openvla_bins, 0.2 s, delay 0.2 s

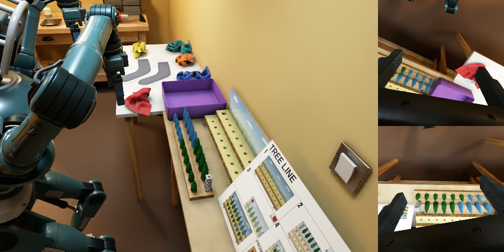R -218 -104 762, -3 79 61, -44 -56 71, 110. L -370 -270 852, -3 80 60, -44 -55 71, 110. Base. Camera 758, 3 -80 -61

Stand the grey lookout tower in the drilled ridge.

128 128 128 128 128 128 255 128 128 128 128 128 128 255 151 154 127
